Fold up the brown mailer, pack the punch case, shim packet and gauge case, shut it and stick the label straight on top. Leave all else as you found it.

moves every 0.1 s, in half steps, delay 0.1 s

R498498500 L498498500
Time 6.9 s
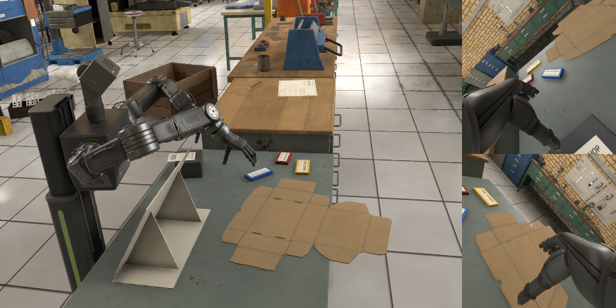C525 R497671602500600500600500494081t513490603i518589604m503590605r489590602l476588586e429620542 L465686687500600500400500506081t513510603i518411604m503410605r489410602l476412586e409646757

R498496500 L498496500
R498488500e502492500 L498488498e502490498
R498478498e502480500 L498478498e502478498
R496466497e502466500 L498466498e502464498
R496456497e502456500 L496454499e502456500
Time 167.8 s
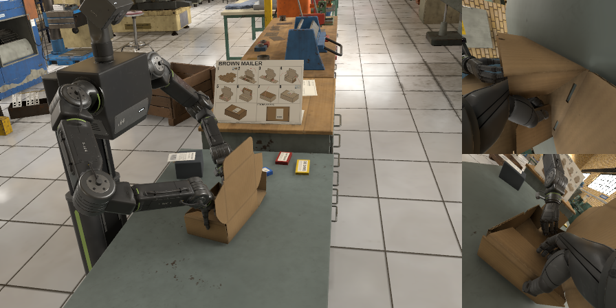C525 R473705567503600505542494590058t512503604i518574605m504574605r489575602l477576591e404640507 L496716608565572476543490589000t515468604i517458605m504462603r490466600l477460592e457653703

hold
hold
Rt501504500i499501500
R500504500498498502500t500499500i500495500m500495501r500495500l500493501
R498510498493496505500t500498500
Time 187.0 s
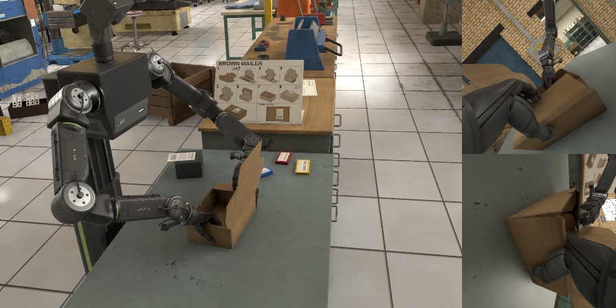C525 R474715554553579470536511593004t513529604i521545605m502545605r490544602l477543591e388647507 L495702612484583447525555580059t513497604i517426605m503426605r490425602l477424591e462651701

L492492474530508491500t499498500
L491494472530508489500t499497500
L491500470533508487500
L493504472535508486500t499496500
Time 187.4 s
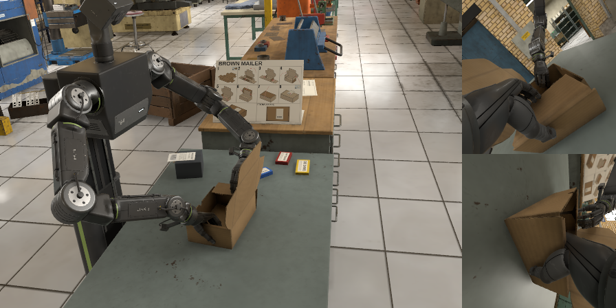C525 R474715554553579470536511593004t513529604i521545605m502545605r490544602l477543591e388647507 L493702608487593465532538587059t513497604i517426605m503426605r490425602l477424591e468646700

L494510475537508486500
L495514481535508486500
L496516487533506485500
L499514494529504487500t499497500e525482474
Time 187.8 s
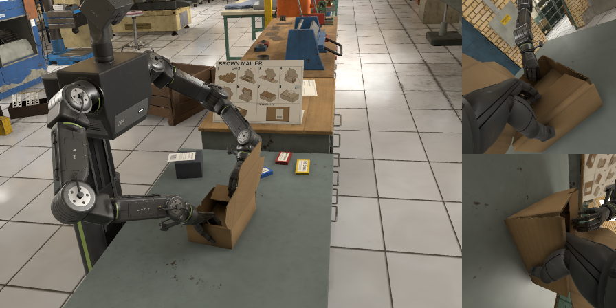C525 R474715554553579470536511593004t513529604i521545605m502545605r490544602l477543591e388647507 L493704605494599486539515591058t512496604i517426605m503426605r490425602l477424591e474643694

L499508496
L500504498509500495500
hold
Lt500498501
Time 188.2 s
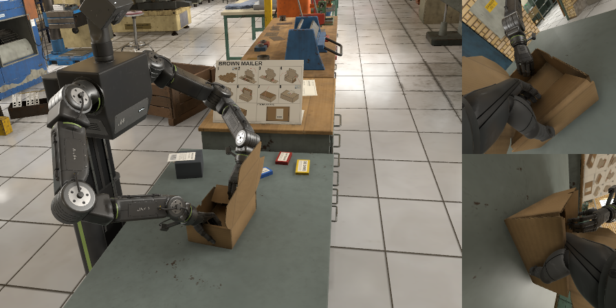C525 R474715554553579470536511593004t513529604i521545605m502545605r490544602l477543591e388647507 L493706605499600496540504592057t512495604i517426605m503426605r490425602l477424591e477640691

L498500500
Rt504532484i496485492m501492496 Li500502500m500503500r500503500l500504501
Rt504534482i496484492 L500506500504502499500t501502500i500505500m500505500r500506500l500506501
Rt505534481i497483491m502491495r500496498 L504512501511504496500
L506516501515506495500t501502500i500505500m500505500r500505500l500504500
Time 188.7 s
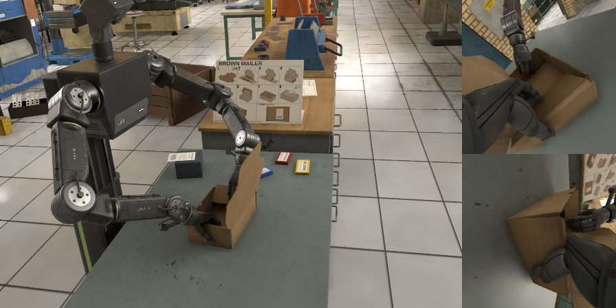C525 R474716554552580470536511593004t512529604i516545605m502545605r490544602l477543591e388646507 L493706605500600498540502591056t512496605i517428605m503428605r490429602l477429592e478640691

L508518501515506493500t500494500i500503500m500502500
L507520505518506491500t500493500i500503500r500502500
L507518507520504491500t500493500i500503500m500502500r500502500l500501500
L506516511518504491500t500495500i500505500m500503500r500504500l500503500
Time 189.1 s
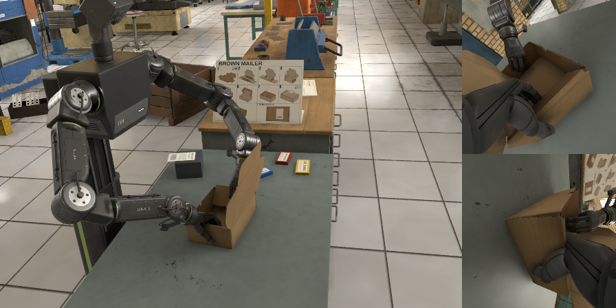C525 R474715554553580470536511593004t513529604i517545605m505545605r489544602l477543591e388646507 L494709605504600508544491590049t513491605i518430605m504429605r490432602l477431592e479640687

L506516513514502492500t500495500i500506500m500504500r500505500l500504500
L504516511509502493500t500495499i500507499m500505499r500505500l500504500
L505516507507504497500t500495499i500507499m500505499r500504500l500504500
L503514505t500495499i500507499m500505499r500504500l500504500
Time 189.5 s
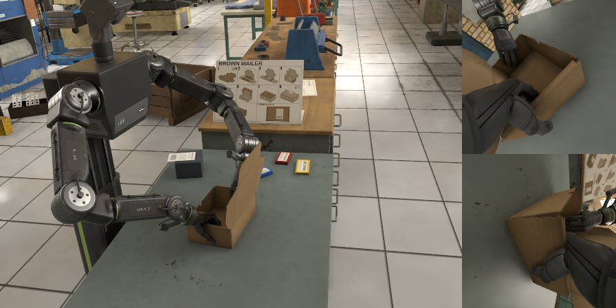C525 R474715554553580470536511593004t513529604i517545605m505545605r489544602l477543591e388646507 L495712608509598515545482588039t513486605i518434605m504434605r490438602l477436592e480640685

L502512502t500502500i500500501m500500501r500496500l500496500
hold
Li499498501
hold
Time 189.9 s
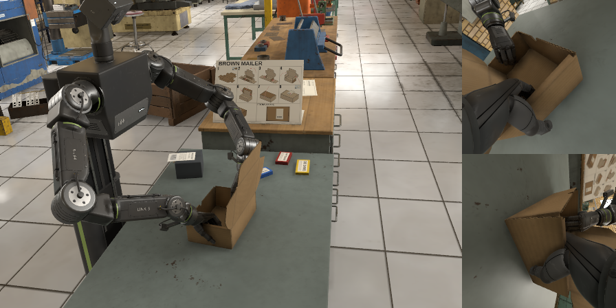C525 R474715554553580470536511593004t513529604i517545605m505545605r489544602l477543591e388646507 L496714608509598516546481587039t513486604i518434606m504435605r490435602l477433592e480641684

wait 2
Li500501499
L500500502
hold
Li500502499m500500499
Li501502500
hold
Li501503500
Lt500495500i500500501m500506500r500506500l499505500
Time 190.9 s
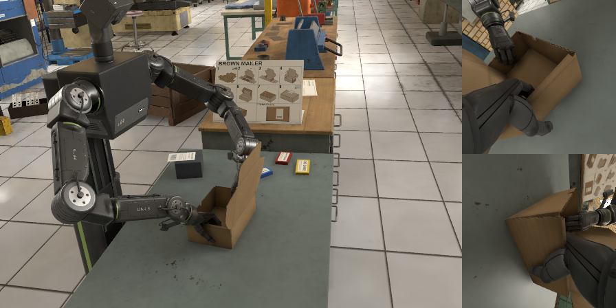C525 R474715554553580470536511593004t513529604i517545605m505545605r489544602l477543591e388646507 L496714608509598516546481587040t513487604i518433605m504434605r490434602l477433592e480641684

Lt501483500m499507502r499508501l499512500
Lt501483500i500510500m499507502r499508501
Lt502484500i501508501m499507502r500509500l500508500
Li501509500m499507501r501508499
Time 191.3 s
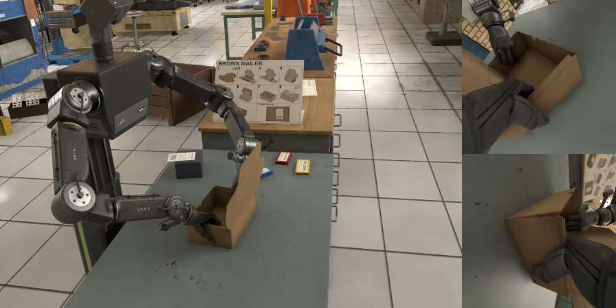C525 R474715554553580470536511593004t513529604i517545605m505545605r489544602l477543591e388646507 L496714608509598516546481587021t514472605i518438606m503439607r489442603l476443592e480641684

Li501507501m499508501
Lt500493498i500508500m500509500r501507499
Lt500490496i500509499r501508499
Lt499490496i499511498r500504499
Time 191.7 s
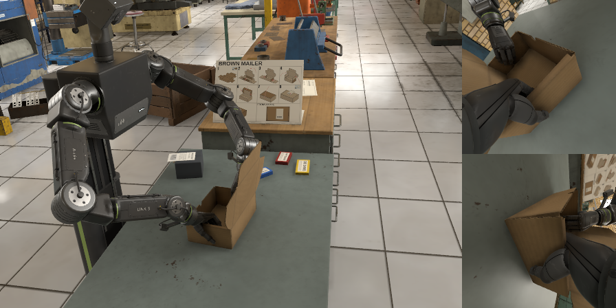C525 R474715554553580470536511593004t513529604i517545605m505545605r489544602l477543591e388646507 L496714608509598516546481587009t515468605i519446607m502447609r490450602l476446592e480641684

Lt499489496i499509498r499501500
Lt499487495m500502499r499498500
Lt498486494i499507498r499496500
hold
Lt496496499r501499500
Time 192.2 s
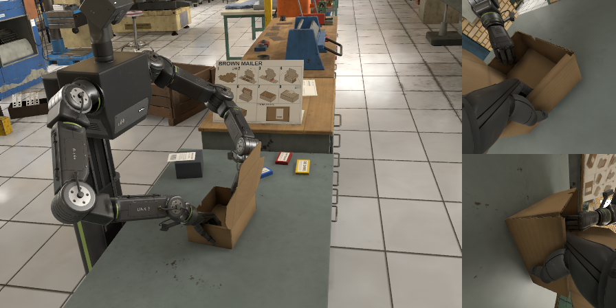C525 R474715554553580470536511593004t513529604i517545605m505545605r489544602l477543591e388646507 L496714608509598516546481587006t514467604i519449607m502449608r489450602l476446592e480641684

Rt504531484i499484492m499492496r501497499 L498500498500500498500t499499500i499507498m502508497r501503500l500504500
Rt503527487i499487494m499493497 L498502500494496487500t500493498i498510497m502509496r501509500l500510500
Rt503524490i499488495m499494497r501498499 L498502502486492475500t502486494i498511496m501509496r500511500l500512499
Rt502522491i500490495m500495497 L495502503479494468500t502482493i499511496
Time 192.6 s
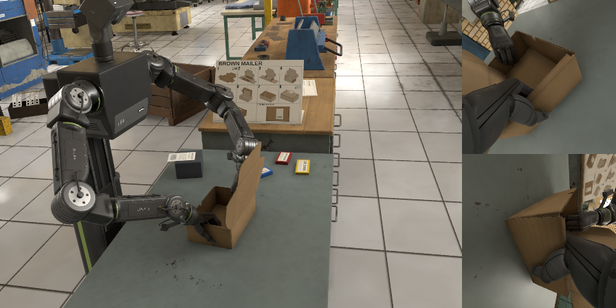C525 R474715554553580470536511593004t513529604i517546605m504545605r490544602l477543591e388646507 L496714608511598516545481587006t513469605i518450606m503451608r490452602l476450592e479641685

Rt502520492i501490496r500498499 L495500505476498463500r500504498
Rt502519493i500491496m501495498r500499500 L497500506476500461500t502484494i500509497m501506497r501506497l501501500
Rt502518494 L497498504476502461500i499508497r501507497l502501500
Rt502517494i499492497m500496499 L497498504477502459500r501506498
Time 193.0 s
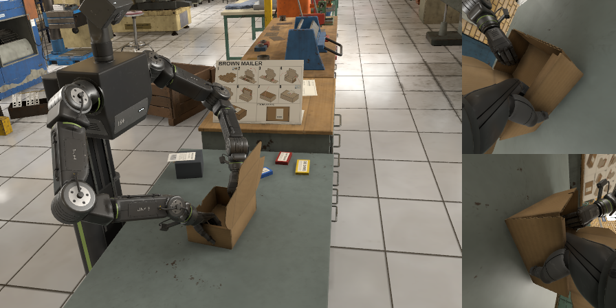C525 R474715554553580470536511593004t512529604i518546605m503545605r490545602l477543591e388646507 L496714608531595503539484591005t513469605i518452606m503452607r488454604l475456592e476642693

Rm500496498r500498499 L497498504477502459500
Rt502516494 L497500504479502460500t501484494m500505498r502507497l501502499
L499502504480502464500
L499508504486502475500
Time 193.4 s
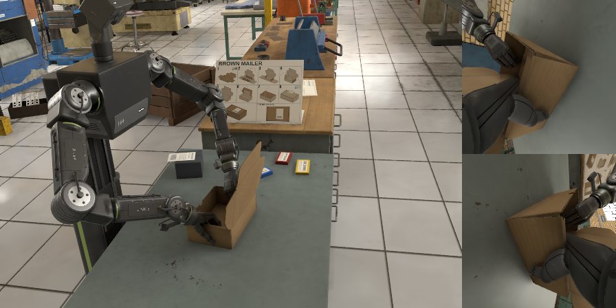C525 R474715554553580470536511593005t513529604i518546605m503546605r489544602l477543591e388646507 L496714608552585491537487592005t514469605i518452606m503452607r488454604l476456592e469645700

L500514502
L502520502t499483493i500507498
L502524502
L502528502t500483494i499509497m501507497r501505498
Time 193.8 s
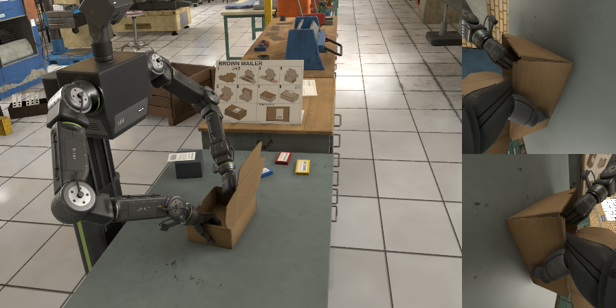C525 R474715554553580470536511593005t513528604i518546605m503545605r489544602l477543591e388646507 L496715608560579486537489592005t514470605i518453605m503453607r489455604l476456592e465648701

L503530505
L503530505
hold
hold
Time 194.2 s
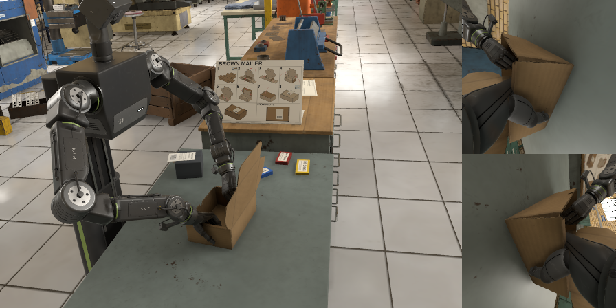C525 R474715554553580470536511593005t513528604i518546605m503545605r489545602l477543591e389646507 L495716608559579486537489592005t512471605i517454605m503454606r489456603l476457592e465648701

R501506496499502494500t501512496i500494498m500497499r500499500
R499498496501502496500t500504499i500498500m500499500
R498482498507500505500t500499500i500501500m500501500r500501500l500501500
R496464497514498515500l500501500
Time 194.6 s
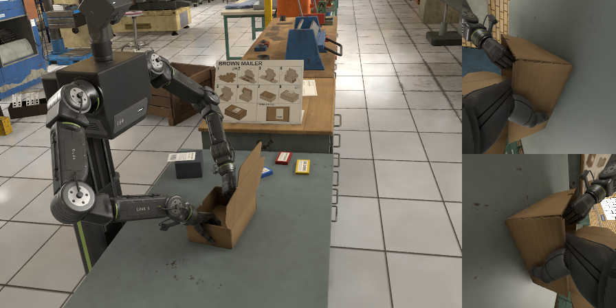C525 R473715554552580470537510592006t513528604i518547606m503546606r489545602l477543591e388647507 L495716608558580486537489592005t512472605i517454605m503455606r489456603l477457592e466648701

R492450499517496517500t500498500i500501499m500501499r500502499l500502500
R490448500517496519500t500497500i500502500m500502500r500502499l500502500
R487448502515496519500t500494500i500506500m500507500r500504499l500505500
R487448506515496519500t500494500i499510499m500510499r500509500l500515500
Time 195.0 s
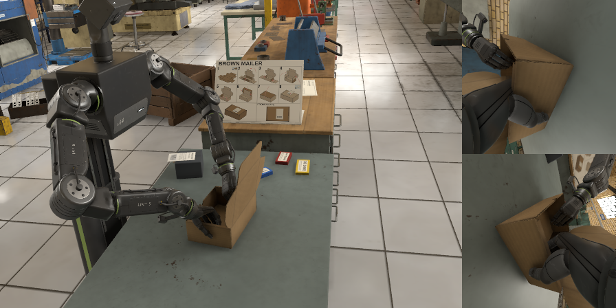C525 R472708555545587478535506594011t512526605i518549605m503549606r489548602l477546592e391639503 L495716608558580486537489592005t512471605i517454605m503455606r489456603l477457592e466647701

R475442518515502519500t500496500i500508500r500509500l500510500
R462438534513508518500i500504500m500504500r500507501l500507500
R446442556511512518500l500503500
R437454570511514518500
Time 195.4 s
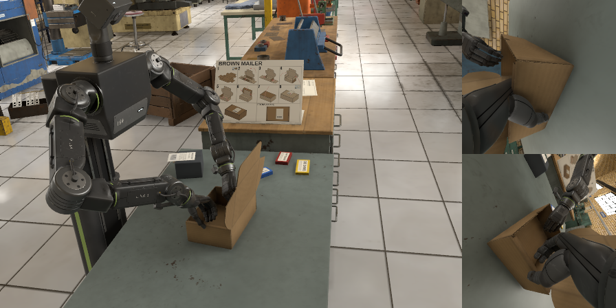C525 R467699558535592486535501594025t512521605i518558605m503558605r489557602l477557592e391632499 L495716607558580486537489592005t512472605i517454605m503455606r489456603l477457592e466648701

R435474582511514518500e492520509
R438492587509514518500e499534516
R444514590509514516500e505550529
R452532591509514516500
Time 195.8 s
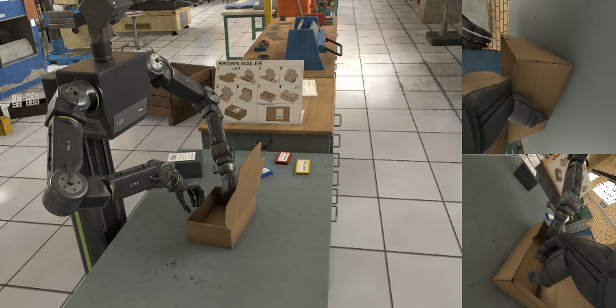C525 R455693571524596489543500590025t512520605i518558605m503558605r489558602l477560592e389635500 L495716607558580486537489592005t512472605i517454605m503455606r489456603l477457592e466648701

R464552589511514516500
R477566583511514518500
R489574573511514518500
R497574562509514518500
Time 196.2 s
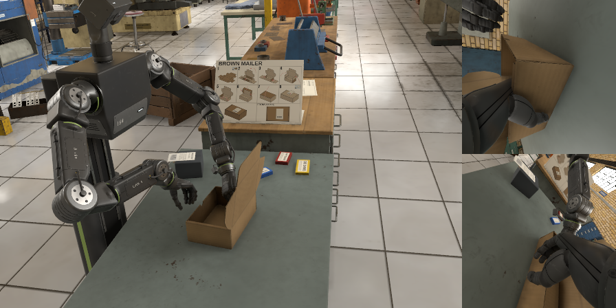C525 R447701587513599493551499586025t512520605i518558605m503558605r489558602l477560592e391647508 L495716608558580486537489592005t512472605i517454605m503455606r489456603l477457592e466648701

R502566547509514516500
R506552534509514516500
R513532517
R520514503
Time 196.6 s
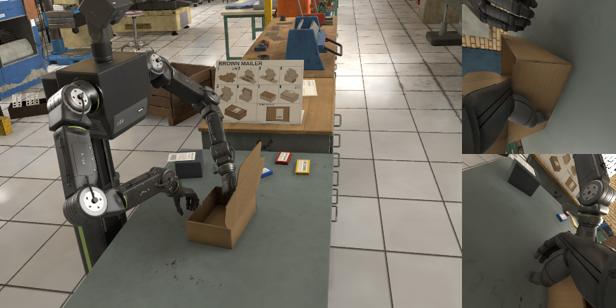C525 R447713596502600498558500581025t512520605i518558605m503558605r489558602l477560592e393656517 L495716608558580486537489592005t512472605i517454605m503455606r489456603l477457592e466648701

R521504496
R517500493
R513500494
hold
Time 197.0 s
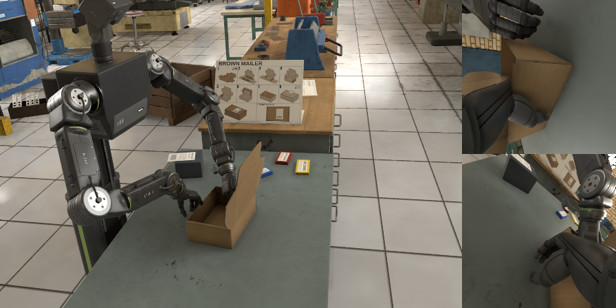C525 R450715596500600500560500580025t512520605i518558605m503558605r489558602l477560592e395656518 L495716608558580486537489592005t512472605i517454605m503455606r489456603l477457592e466648701

R506500499
hold
hold
hold
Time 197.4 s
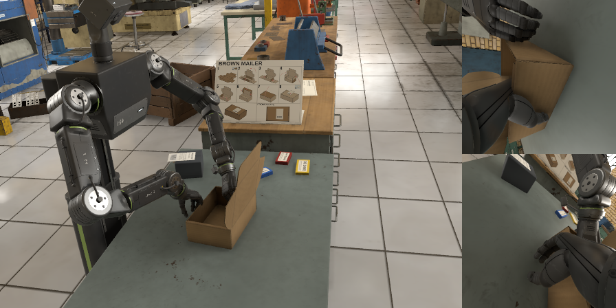C525 R451715596500600500560500580025t512520605i518558605m503558605r489558602l477560592e395656518 L495716608558580486537489592005t512472605i517454605m503455606r489456603l477457592e466648701

hold
R502502498
R504502499
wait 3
L506510503495498493500t501490498i500504499m500503499r500502499
R500500500 L506494503494496497500t501500500i500501500m500501500r500501500
R487492502 L506478503495498507500t500501500i500499500m500499500r500499500l500499500
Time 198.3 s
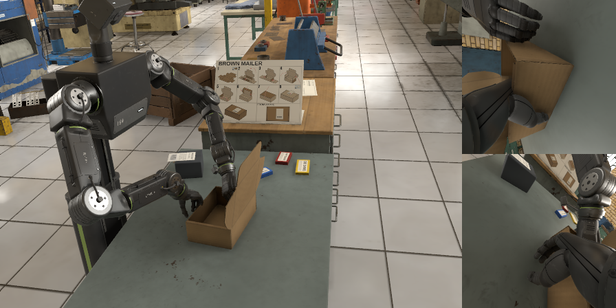C525 R451715596500600500560500580025t512520605i518558605m503558605r489558602l477560592e395656518 L495716608558580486537489592005t512472605i517454605m503454606r489456603l477457592e466648701

R476480500 L504464503495502517500t500501500i500499500m500498500r500498500l500498500
R472452483499496496500 L495452503498506526500t500501499i500497499m500497499r500497500
R481426460497492491500 L489448504503504527500t500501499m500497499r500497500l499498500
R497416433494488489500 L489448504505504527500t500506499i500492500m500491499r501489499l499488500
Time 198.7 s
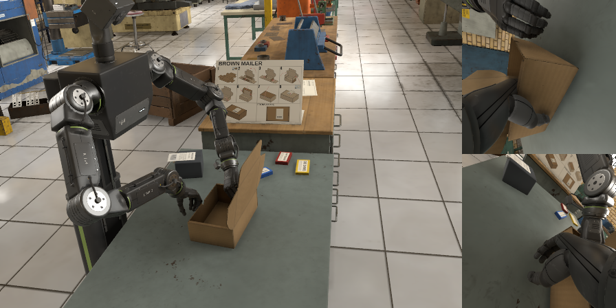C525 R449711595501600499559500581025t512520605i518558605m503558605r489558602l477560592e393655516 L496711608551585484538495592010t512475606i517453605m503452606r489453603l477455592e469642702

R511418413494486489500 L489448504505502529500t500511499i500487501m500488500r500485499l501479499
R526430397494484489500 L485446505505502527500t500514500i500483501m500484500r500482499l502482500
R533442390494484489500 L480440509508502526500t500510500i500487500m500487500l500487500e521456506
R537454391494484489500 L476436508508502522500t500505500l500493500
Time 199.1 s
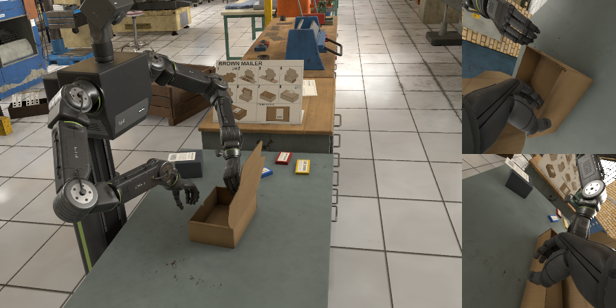C525 R450697581508600496553499585025t512520605i518558605m503558605r489558602l477560592e390642504 L494702609536592486540499592032t512484605i517440606m503440606r489439603l477437592e475634703

R536464399494486489500 L478438508509500520500
R531474416494486489500 L483458507505500515500
R523484435494488489500
R515492462495492493500
